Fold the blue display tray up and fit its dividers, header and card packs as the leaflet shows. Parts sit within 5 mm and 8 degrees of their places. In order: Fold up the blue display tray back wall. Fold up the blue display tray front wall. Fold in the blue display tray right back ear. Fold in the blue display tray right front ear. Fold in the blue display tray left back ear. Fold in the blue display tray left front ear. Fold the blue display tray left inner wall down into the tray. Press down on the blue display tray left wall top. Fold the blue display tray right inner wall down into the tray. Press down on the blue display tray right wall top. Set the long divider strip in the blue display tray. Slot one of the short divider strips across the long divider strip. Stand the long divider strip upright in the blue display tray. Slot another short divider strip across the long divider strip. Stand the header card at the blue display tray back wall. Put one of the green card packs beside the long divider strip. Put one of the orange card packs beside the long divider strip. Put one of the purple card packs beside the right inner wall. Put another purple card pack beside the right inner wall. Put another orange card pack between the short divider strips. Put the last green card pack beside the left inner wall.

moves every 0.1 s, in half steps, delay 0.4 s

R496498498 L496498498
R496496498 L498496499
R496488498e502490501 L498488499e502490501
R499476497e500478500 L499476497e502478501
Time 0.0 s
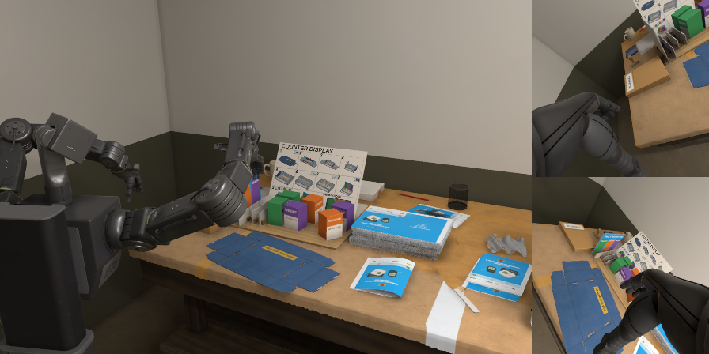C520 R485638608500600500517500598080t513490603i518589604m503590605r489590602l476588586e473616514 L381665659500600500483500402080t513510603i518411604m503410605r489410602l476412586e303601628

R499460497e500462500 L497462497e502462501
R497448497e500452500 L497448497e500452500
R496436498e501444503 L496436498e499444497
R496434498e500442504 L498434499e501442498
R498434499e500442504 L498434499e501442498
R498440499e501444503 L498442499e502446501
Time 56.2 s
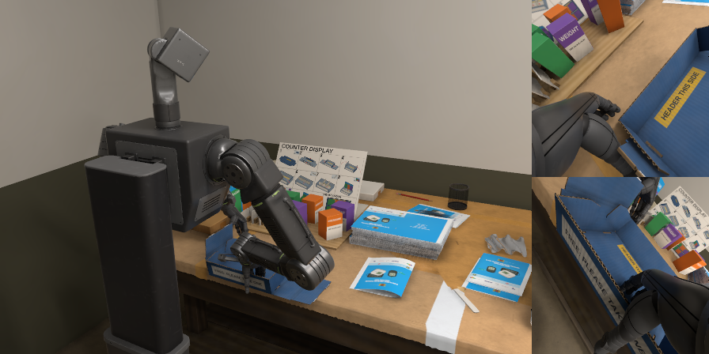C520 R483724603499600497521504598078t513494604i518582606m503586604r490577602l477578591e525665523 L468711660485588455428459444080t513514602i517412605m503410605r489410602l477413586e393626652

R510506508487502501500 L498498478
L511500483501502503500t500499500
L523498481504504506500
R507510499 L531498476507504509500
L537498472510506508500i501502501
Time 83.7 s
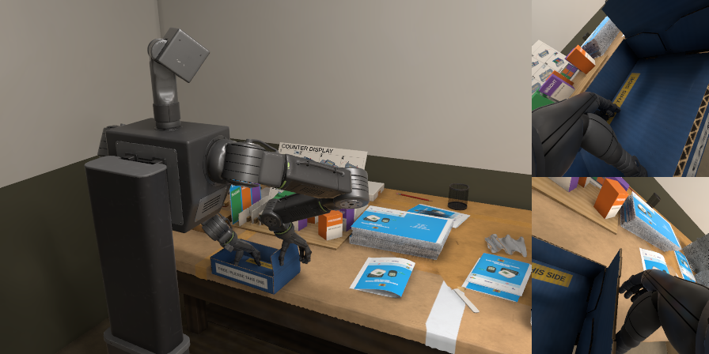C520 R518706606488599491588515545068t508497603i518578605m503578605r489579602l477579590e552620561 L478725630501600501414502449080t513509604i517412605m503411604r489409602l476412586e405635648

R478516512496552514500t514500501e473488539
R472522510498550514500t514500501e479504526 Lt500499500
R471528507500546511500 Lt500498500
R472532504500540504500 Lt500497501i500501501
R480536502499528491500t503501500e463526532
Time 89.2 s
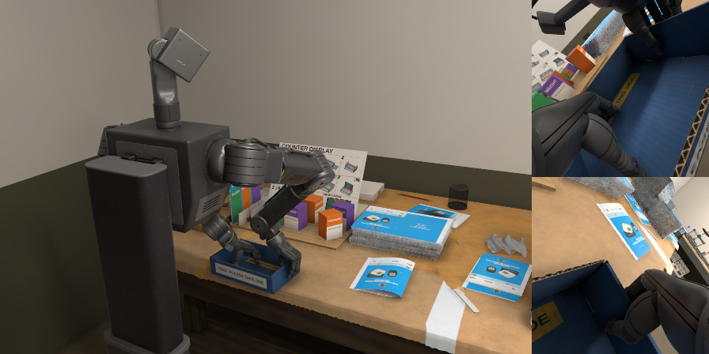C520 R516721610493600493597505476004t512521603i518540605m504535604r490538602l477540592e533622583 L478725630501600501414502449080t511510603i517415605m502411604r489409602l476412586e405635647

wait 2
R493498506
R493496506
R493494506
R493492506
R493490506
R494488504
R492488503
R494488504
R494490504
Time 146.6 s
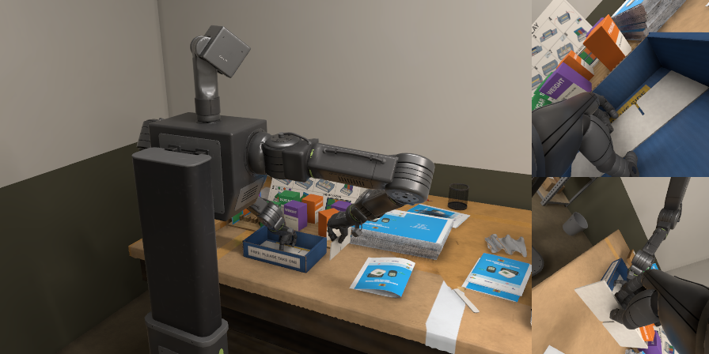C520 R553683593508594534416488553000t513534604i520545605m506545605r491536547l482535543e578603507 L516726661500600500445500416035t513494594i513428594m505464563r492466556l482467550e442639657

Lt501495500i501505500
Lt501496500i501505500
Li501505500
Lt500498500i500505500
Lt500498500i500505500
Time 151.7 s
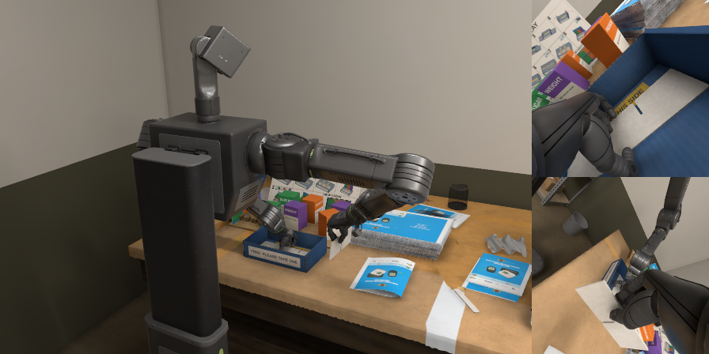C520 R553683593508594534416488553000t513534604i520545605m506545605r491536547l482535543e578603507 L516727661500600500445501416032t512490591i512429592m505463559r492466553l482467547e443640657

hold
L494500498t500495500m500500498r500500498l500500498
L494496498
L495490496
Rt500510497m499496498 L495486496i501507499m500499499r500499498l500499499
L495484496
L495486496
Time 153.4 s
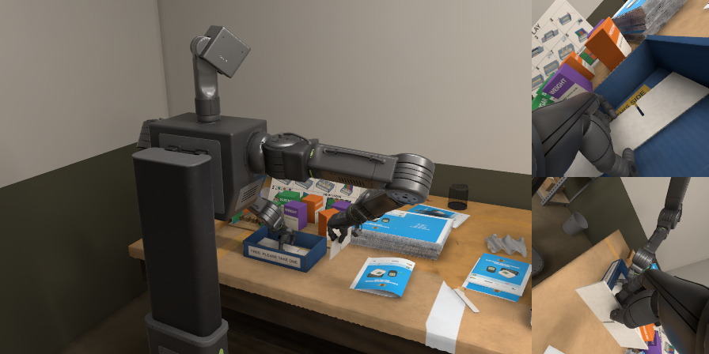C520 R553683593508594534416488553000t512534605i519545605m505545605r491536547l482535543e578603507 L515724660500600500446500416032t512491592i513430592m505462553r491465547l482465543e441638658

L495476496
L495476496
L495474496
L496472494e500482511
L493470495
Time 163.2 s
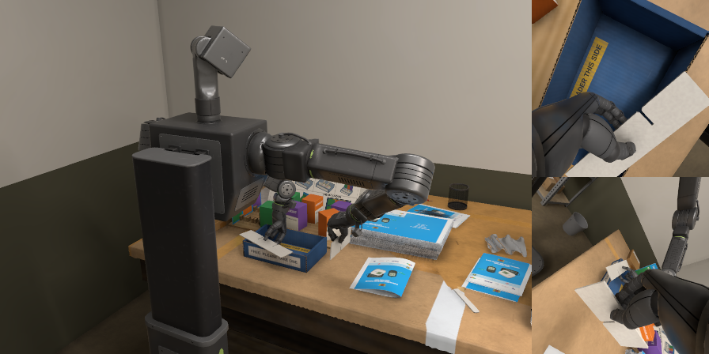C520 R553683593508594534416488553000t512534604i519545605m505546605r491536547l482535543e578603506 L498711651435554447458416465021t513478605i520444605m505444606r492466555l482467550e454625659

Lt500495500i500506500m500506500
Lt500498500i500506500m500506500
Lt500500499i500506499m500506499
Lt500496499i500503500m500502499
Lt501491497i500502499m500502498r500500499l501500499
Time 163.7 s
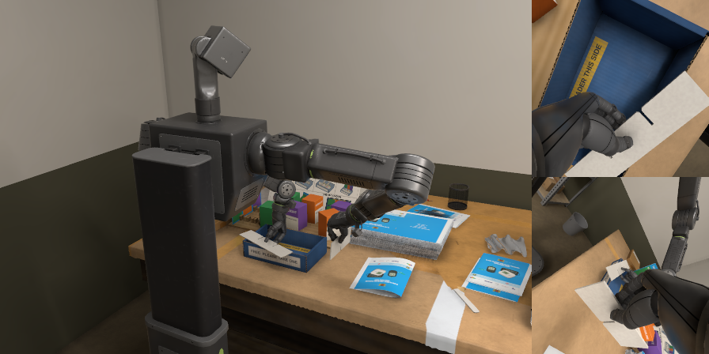C520 R553683593508594534416488553000t512534604i519545605m505546605r491536547l482535543e578603506 L498711651435554447458416465007t513471605i520451606m505452606r492466555l482467550e454626659

Lt501486496i499502499m499503498r500500497l501500498
Lt501486496i499504498m499504498
Lm499505497l500500498
Lt501487496i499504498r500500498l500500498
L498500499r500500498
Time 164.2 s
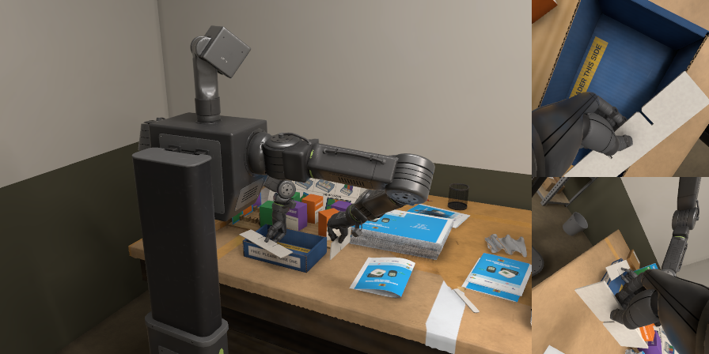C520 R553683593508594534416488553000t512534604i519545605m505546605r491536547l482535543e578603507 L498711651434554447458416465002t513470604i520455605m505456605r492466554l482467549e454625659

L498494499r500500498l501500498
L498484499
L498474499r500500498l500500498
L498468499
L498460499
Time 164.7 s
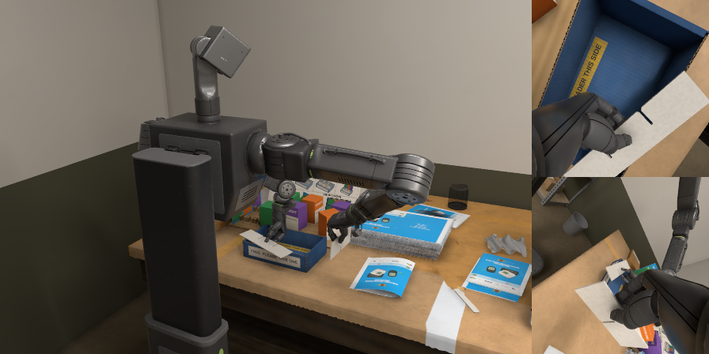C520 R553683593508594534416488553000t512534604i519545605m505546605r491536547l482535543e578603507 L498711651434554447458416465000t512469605i519456605m505456605r492467551l482467546e454625659

L497450501503498497500r500499498l500499499
L500446500507498494500
L506450502514494486500
L509462504521492481500e476452522
L514472504528488475500e476452521
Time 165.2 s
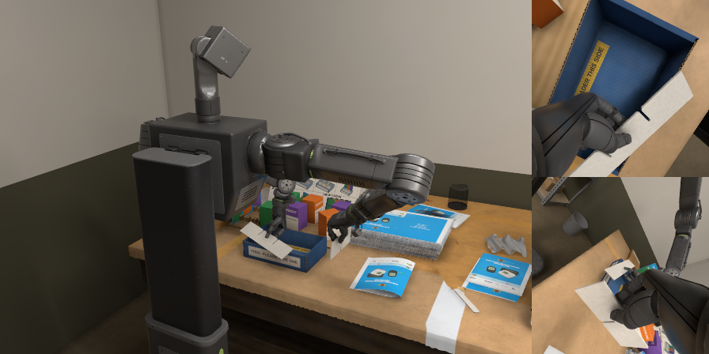C520 R553683593508594534416488553000t512534604i519545605m505546605r491536547l482535543e578603506 L498705651435555448458416465000t513468604i519455605m505457604r492467549l482467544e452621662

L516480504532488470500m500504499r500499499l500499499e480454518
L516484504535486469500
L516486504535486467500
L516488502535486467500
L516488502536486465500t500489496m500504498r499499500
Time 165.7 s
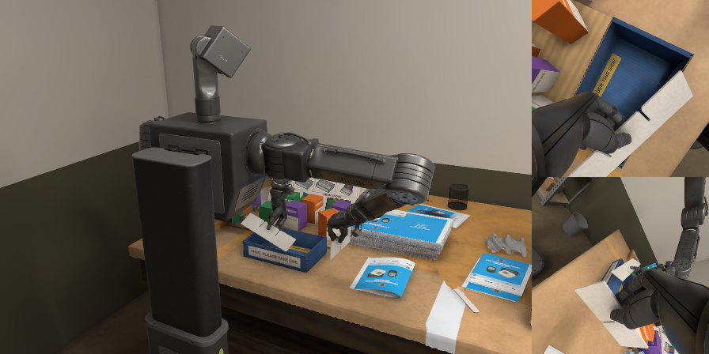C520 R553683593508594534416488553000t512534604i519545605m505546605r491536547l482535543e578603507 L501698652446570454450429451000t513468604i519455605m505457604r492466548l482466543e448612666

L516488502536486465500
L516488502536486465500
L516490502538486466500
L516490502538484466500
L516490502538484466500
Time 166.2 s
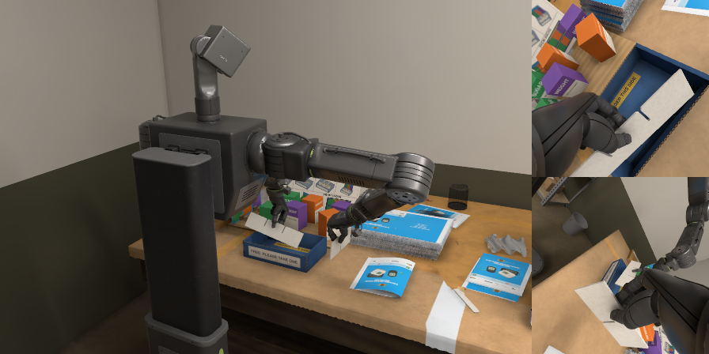C520 R553683593508594534416488553000t512534604i519545605m505546605r491536547l482535543e578603507 L506696653468590470443456431000t513468604i519456605m505457605r491464547l482465543e444606669

L517490501536486465500e506520496
L517490501536486465500e512526492
L514492502532488470500e512526492
Le509520493
L503498499511496489500
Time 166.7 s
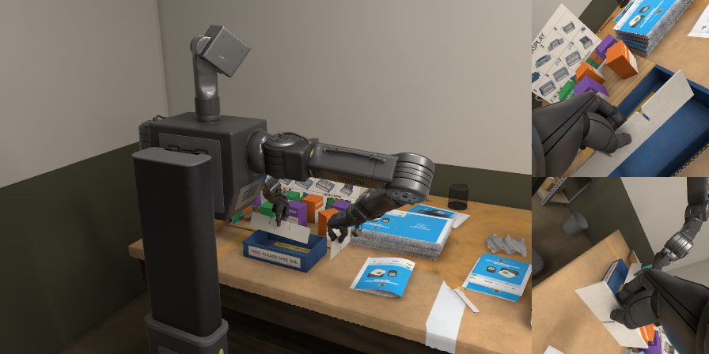C520 R553683593508594534416488553000t512534604i519545605m505546605r491536547l482535543e578603507 L510695655491599493444489418000t513468604i519456605m505457605r491464547l482465543e443608669

hold
hold
hold
Rt501510497m500495498 L497510501503506497500
L497520501506510496500
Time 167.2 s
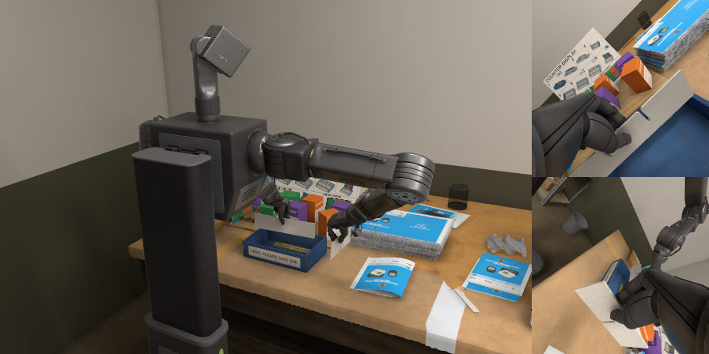C520 R553683593508594534416488553000t512534604i519545605m505546605r491536547l482535543e578603507 L513694655505600507449508415000t513468604i519456605m505457605r491464547l482465543e445611668

L497530501509514493500
L497530501509514493500
L496522500509510495500
hold
hold
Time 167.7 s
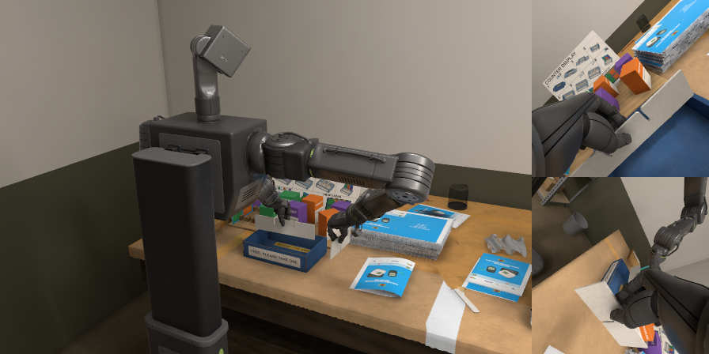C520 R553683593508594534416488553000t512534605i519545605m506546605r491536547l482535543e578603507 L513696656507599509445511417000t513468604i519456605m505457605r491464547l482465543e444613667

hold
L498500499
hold
hold
L498502499
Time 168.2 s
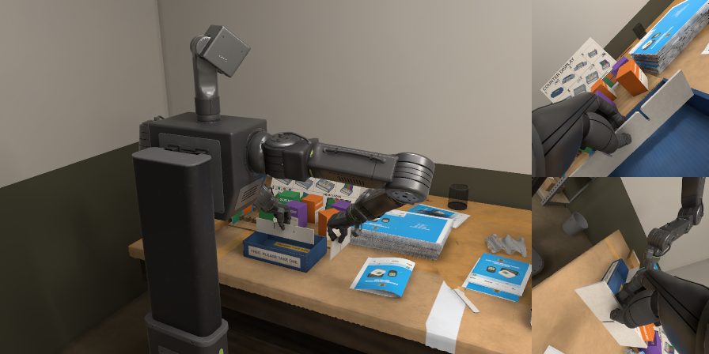C520 R553683593508594534416488553000t512534605i519545605m506546605r491536547l482535543e578603507 L513699656509599512442515420000t513468604i519456605m505457605r491464547l482465543e444615667

L498506499498500499500
L498514499e506508496
L498522499e509510495
L498526499
L496522498
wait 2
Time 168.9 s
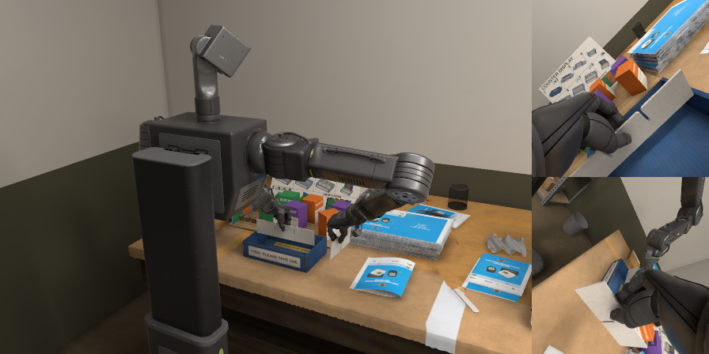C520 R553683593508594534416488553000t512534605i519545605m506546605r491536547l482535543e578603507 L513701656510599511442515420000t513468604i519456605m505457605r491464547l482465543e445616666

hold
L498500499
hold
L498502499
L497514501
L497526501
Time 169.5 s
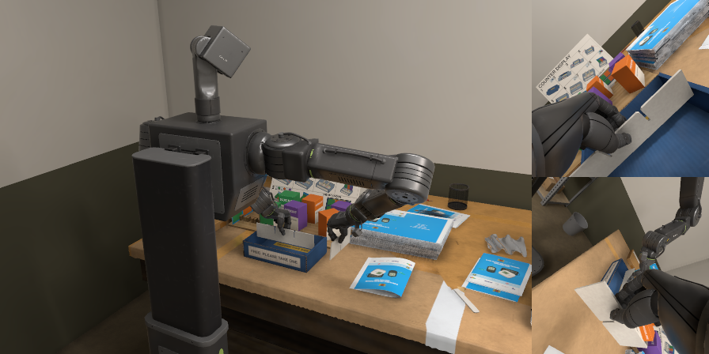C520 R553683593508594534416488553000t512534605i519545605m506546605r491536547l482535543e578603507 L513704656510599512442515420000t513468604i519456605m505457605r491464547l482465543e445618666

L498538499e496536490
L498540499t499488495m500503499e490546487
L496540498
L496536500
L496532500503500499500
L498528499e494530489
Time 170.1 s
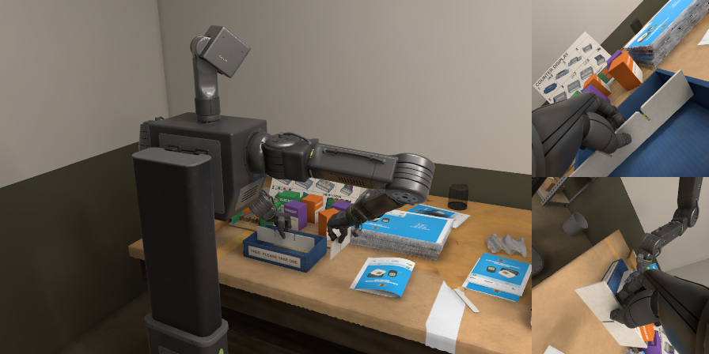C520 R553683593508594534416488553000t512534605i519545605m506546605r491536547l482535543e578603507 L513709656509599511442515420000t512468604i519456605m505457605r491464547l482465543e445623664

L498518499
Lt500489496m499505498
hold
hold
hold
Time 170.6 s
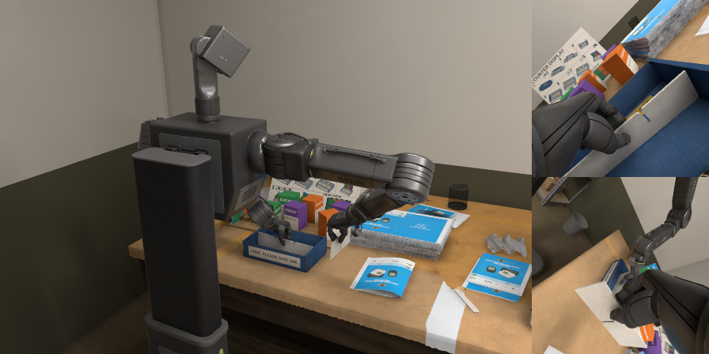C520 R553683593508594534416488553000t512534605i519545605m506546605r491536547l482535543e578603507 L513716656509599512442515420000t512467604i519456605m506456605r491464547l482465543e444630662

L496496498503498499500
L496494498503494497500
L496490498506490496500
L496490498506490496500
L498498499
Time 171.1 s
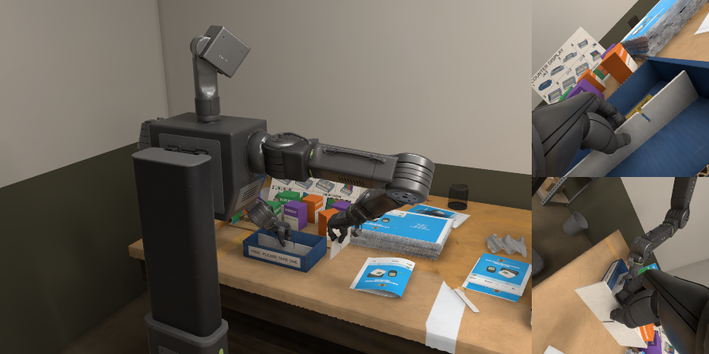C520 R553683593508594534416488553000t512534605i519545605m506546605r491536547l482535543e578603507 L513716656510599513442516420000t512468604i519456605m505456605r491464547l482465543e443630662

L498506499503496499500
Rt502510497i500496499m499494497 L498508499
hold
hold
hold
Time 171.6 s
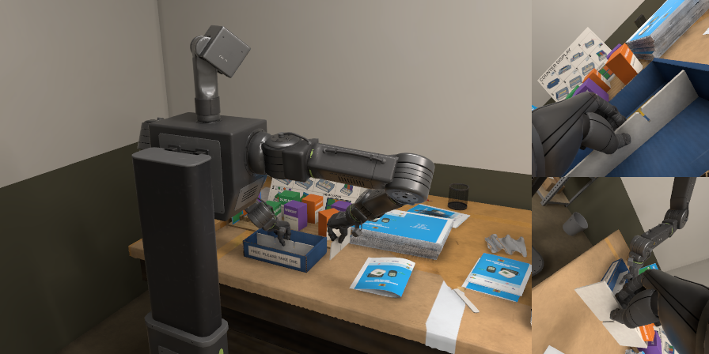C520 R553683593508594534416488553000t512534605i519545605m506546605r491536547l482535543e578603507 L513716656511598516447519418000t512468604i519456605m505456605r491464547l482465543e444632661

Lt501491497i500502499m500504498
L498500499t500497499i500501500m500501499
Lt500501500i500499500m500499500
Lt500501500i500499500
Lt500502500i500498500m500498500
Lt500502500i500497500m500497500
Lt500505500i500494500m500493500r500501501l500500501
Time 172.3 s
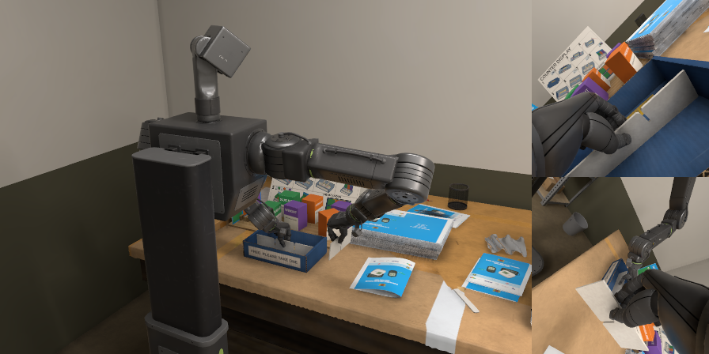C520 R553683593508594534416488553000t513534605i521546606m505545605r491536547l482535543e578603507 L513716656511598516447520418002t512469604i520455605m505455605r491464547l482465543e444632661

Lt500505500i500493500m500491500r500502503
Lr500501505l501502504
Li500497501l501503504
Rt500510496m500496498 Lt501501500m500499500r500500502l501501504
Lr500500502l500500503
hold
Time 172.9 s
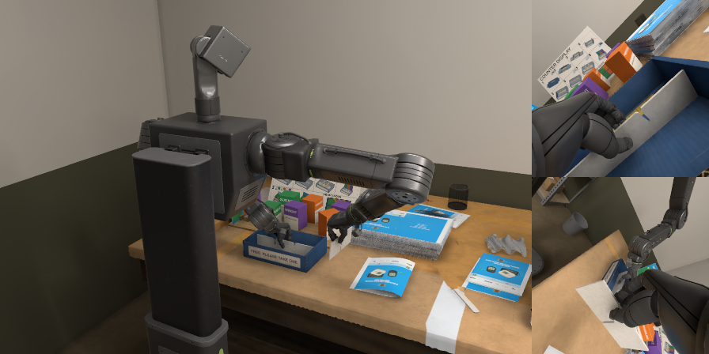C520 R553683593508594534416488553000t513534605i521546606m505545605r491536547l482535543e578603507 L513716656511598516447520418015t512475604i520447605m505446605r491466550l482465544e444632661

Lr500500502
Lr500500502l500500501
hold
hold
Lt500506500i500494500m500495500
Lt500511500i500489500m500489500
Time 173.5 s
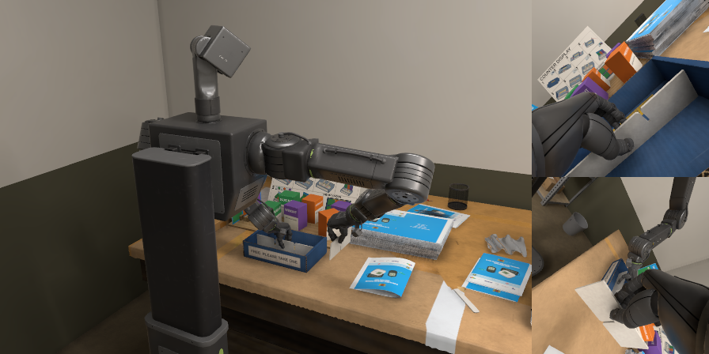C520 R553683593508594534416488553000t513534604i521545606m505546605r491536547l482535543e578603507 L513716656511598516447520418017t513475604i520446606m505445605r491466555l482467550e444632661

hold
hold
Lt500503500
hold
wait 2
L496494498
